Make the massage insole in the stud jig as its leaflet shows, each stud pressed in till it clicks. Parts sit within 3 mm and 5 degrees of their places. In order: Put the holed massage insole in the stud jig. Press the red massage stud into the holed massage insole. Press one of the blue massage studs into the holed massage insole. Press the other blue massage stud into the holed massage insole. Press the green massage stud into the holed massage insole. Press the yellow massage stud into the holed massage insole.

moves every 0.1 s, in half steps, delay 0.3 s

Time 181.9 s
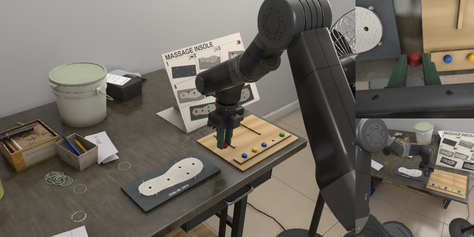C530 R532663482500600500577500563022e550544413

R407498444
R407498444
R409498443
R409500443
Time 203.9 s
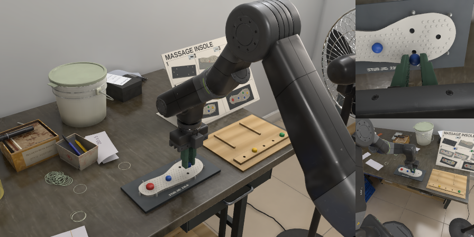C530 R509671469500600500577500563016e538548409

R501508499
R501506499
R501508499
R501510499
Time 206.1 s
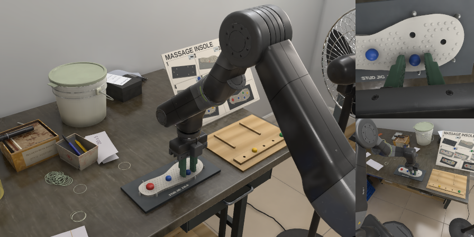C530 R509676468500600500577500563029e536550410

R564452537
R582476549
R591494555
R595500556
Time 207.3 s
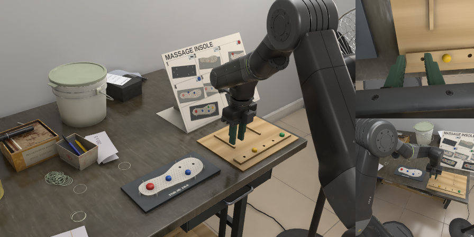C530 R554664496500600499577500563029e563549424

R591500555
R591502555
R588508552
R581516548
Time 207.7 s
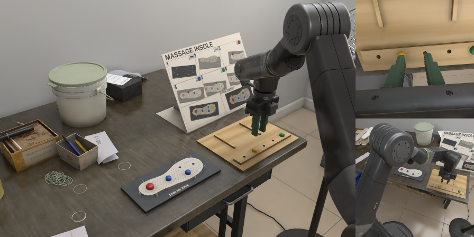C530 R574664508500600499577500563029e573555432

R561526537
R535534521
R513528507
hold
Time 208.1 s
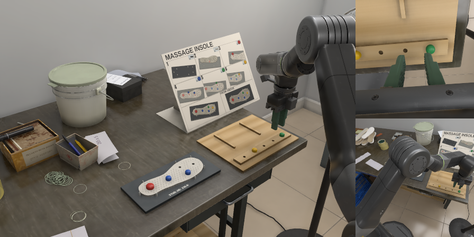C530 R592666520500600499577501563029e582564440

R500500497
hold
hold
hold
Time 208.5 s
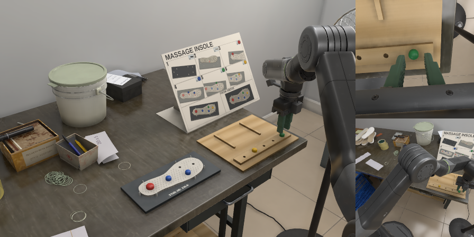C530 R595671522500600500577500563029e583567442

hold
R497498497
R496498496
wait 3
R500510497
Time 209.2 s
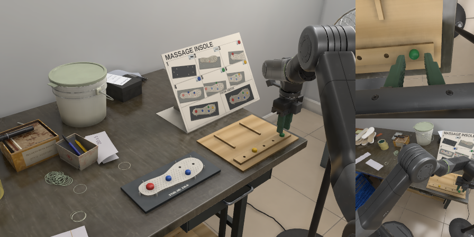C530 R595671521500600500577500563029e583567441

R500520497
R500522497
R499516499
R499508499
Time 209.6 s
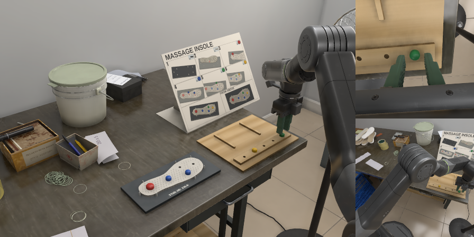C530 R595674521500600500577500563029e583568442

hold
hold
R500498497500500500471
hold
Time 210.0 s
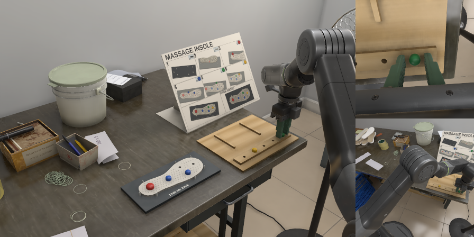C530 R595676521500600500577500563029e583569443

hold
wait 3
R499492499
R499482499
R497466497
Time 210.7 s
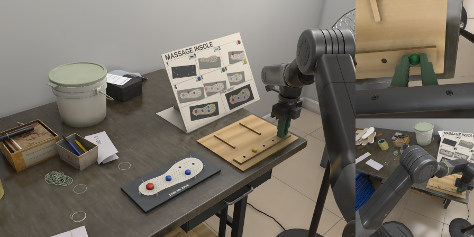C530 R595676521500600500577500563016e583569443

R493450493
R473444485
R442454471
R418470459
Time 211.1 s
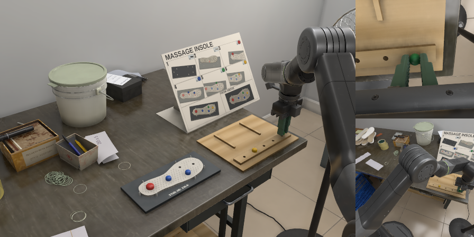C530 R594671521500600500577500563016e582566441

R409486454
R406496451
R406498451
R405498453
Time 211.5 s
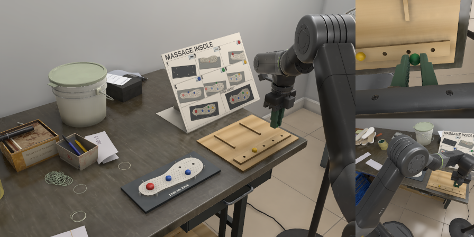C530 R581663515500600500577500563016e575557434

R405498453
R406498451
R406498451
R405498453
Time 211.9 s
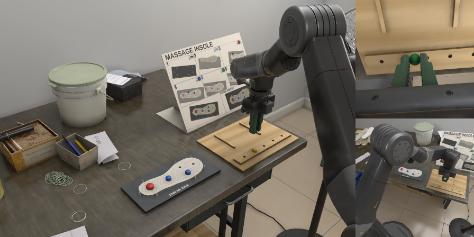C530 R561663505500600500577500563016e564552427

R405500453
R406498451
R406498451
R406498454
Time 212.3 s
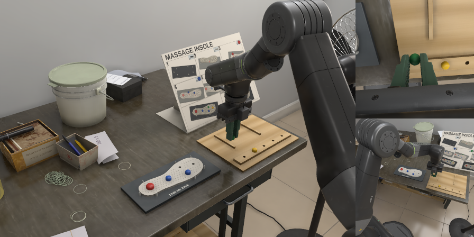C530 R540663495500600500577500563016e554549421

R406502454
R411506455
R418510456
R436518466
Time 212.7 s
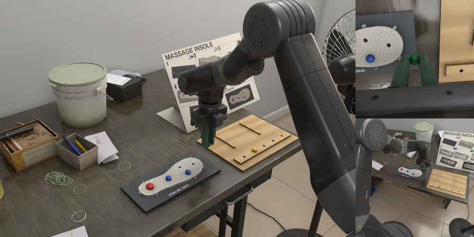C530 R520663485501600500577500563016e544548414

R461526480
R484524491
hold
R501500499
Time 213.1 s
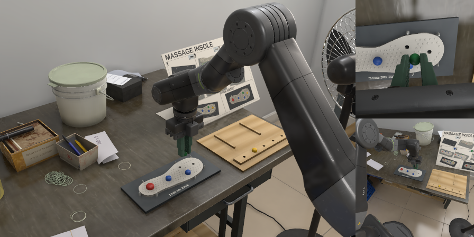C530 R504667476501600500577500563016e536551411

hold
hold
hold
hold
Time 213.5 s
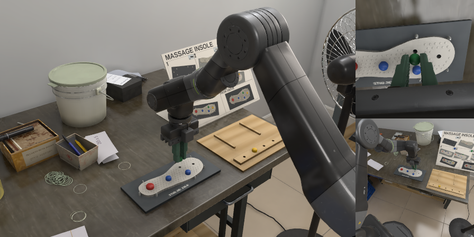C530 R503669476500600500577500563016e535552412

R504498501
hold
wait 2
R500512497
R501524496
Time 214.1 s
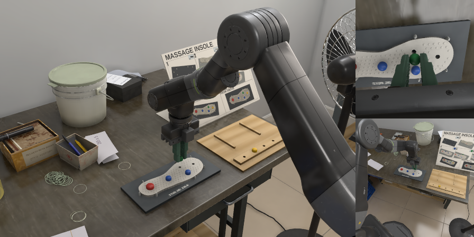C530 R503669476500600500577500563016e535552412

R501524496
R501516499
R501512499
R501510499
